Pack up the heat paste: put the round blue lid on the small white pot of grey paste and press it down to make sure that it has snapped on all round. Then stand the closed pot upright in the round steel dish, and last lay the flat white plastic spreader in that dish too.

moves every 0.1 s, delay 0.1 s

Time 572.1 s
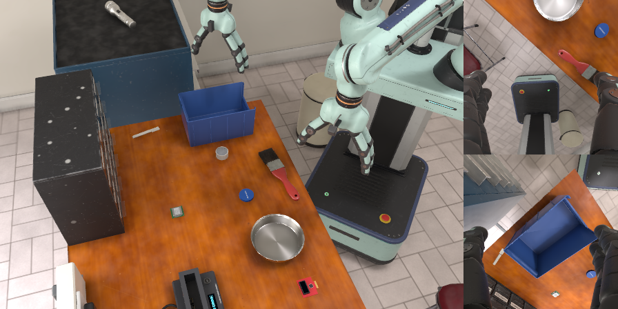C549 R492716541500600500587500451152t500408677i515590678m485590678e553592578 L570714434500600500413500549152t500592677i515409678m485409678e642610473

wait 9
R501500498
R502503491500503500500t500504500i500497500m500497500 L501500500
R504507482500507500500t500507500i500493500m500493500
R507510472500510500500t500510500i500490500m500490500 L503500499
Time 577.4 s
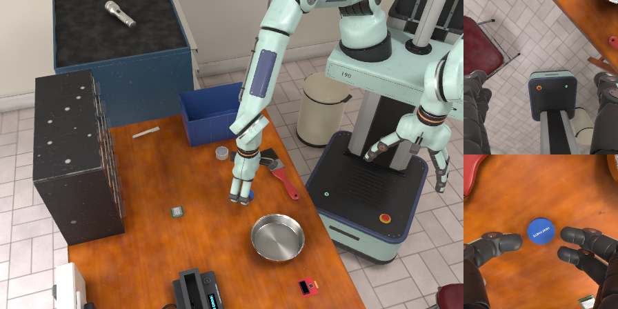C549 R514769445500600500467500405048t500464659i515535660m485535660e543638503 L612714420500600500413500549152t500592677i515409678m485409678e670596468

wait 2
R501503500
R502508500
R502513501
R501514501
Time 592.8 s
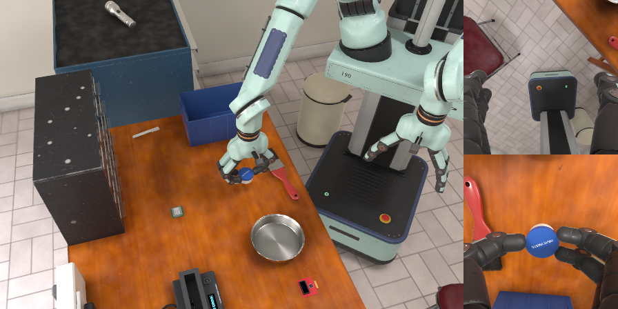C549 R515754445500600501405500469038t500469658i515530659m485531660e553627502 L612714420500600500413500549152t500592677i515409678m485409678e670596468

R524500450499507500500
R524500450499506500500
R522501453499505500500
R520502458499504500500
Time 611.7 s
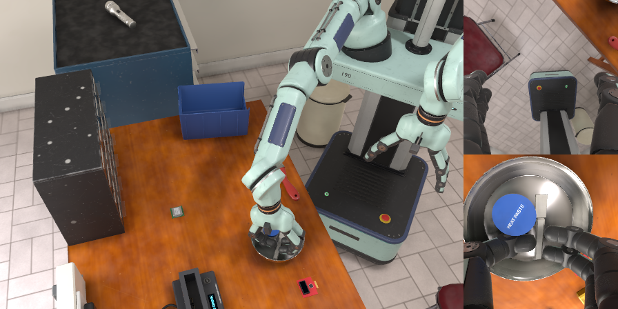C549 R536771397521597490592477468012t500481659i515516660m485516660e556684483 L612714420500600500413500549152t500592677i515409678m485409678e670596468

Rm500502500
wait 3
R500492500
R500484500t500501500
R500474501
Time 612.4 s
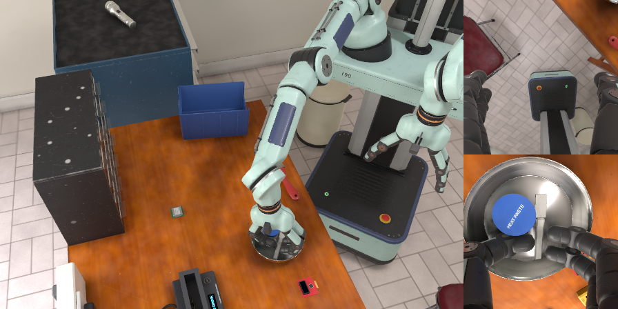C549 R536770397521597490592477468014t500480659i515517660m485517660e556682483 L612714420500600500413500549152t500592677i515409678m485409678e670596468

R501467502t500499500i500502500m500502500
R503463506501500503500t500495500i500505500m500505500
R505464512503500506500t500491500i500509500m500508500
R507465516504500507500t500489501i500511500m500511500
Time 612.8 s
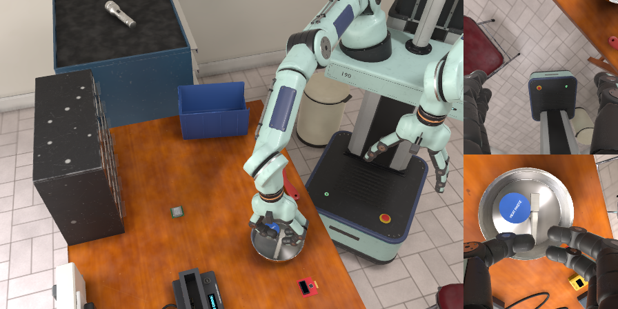C549 R537756399518598491593480468019t500478659i515520660m485520660e553661487 L612714420500600500413500549152t500592677i515409678m485409678e670596468

R509468520504500507500t500489500i500512500m500512500e500451513
R510470523504500507500t500489503i500512503m500512503
R511472524504500508500t500489508i500512509m500512509
R511474523505500509500t500492507
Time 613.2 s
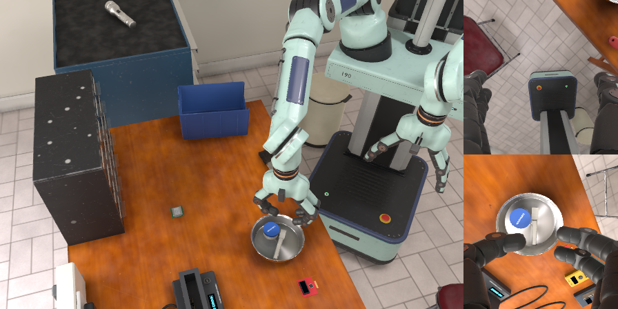C549 R540742408507600496594492467046t500465660i515534661m485534662e554640493 L612714420500600500413500549152t500592677i515409678m485409678e670596468

R509479520504500506500i500505506
R506483515t500497502
R502491509t500499501
R501497504t500499501
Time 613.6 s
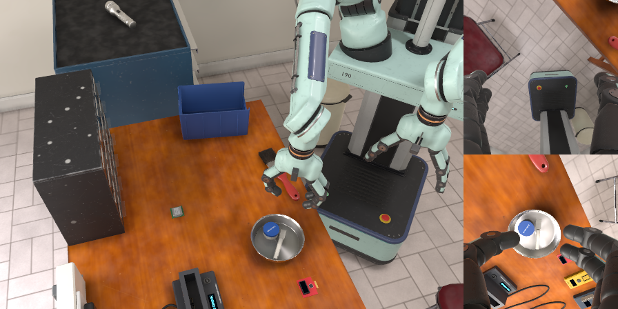C549 R543735415500600499594500467059t500459667i515541669m485540669e557631496 L612714420500600500413500549152t500592677i515409678m485409678e670596468

Rt500501499
Rt500500499
hold
hold
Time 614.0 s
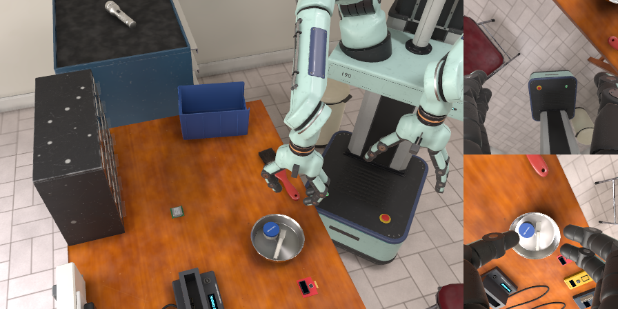C549 R543734416500600500594500467059t500458667i515541669m485540669e557630497 L612714420500600500413500549152t500592677i515409678m485409678e670596468

Rt500500501
hold
hold
hold
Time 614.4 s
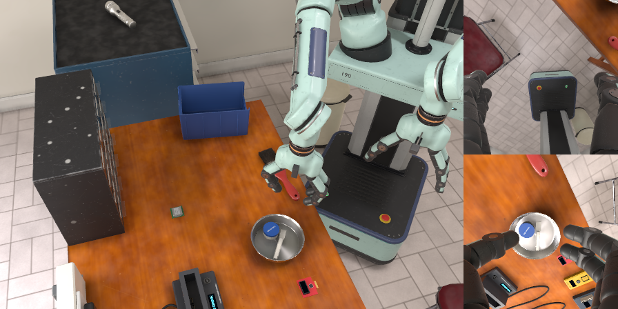C549 R543734416500600500594500467060t500458668i515541669m485540669e557630497 L612714420500600500413500549152t500592677i515409678m485409678e670596468

hold
hold
hold
hold
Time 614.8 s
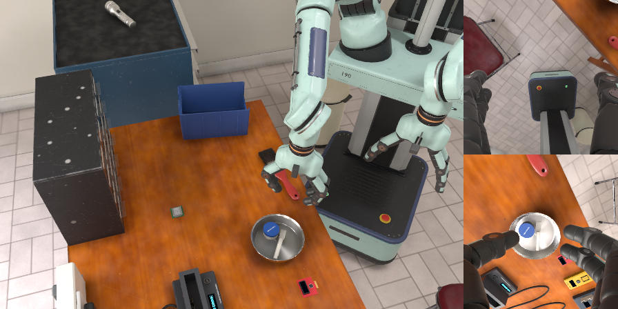C549 R543734416500600500594500467060t500458668i515541669m485540669e557630497 L612714420500600500413500549152t500592677i515409678m485409678e670596468

done
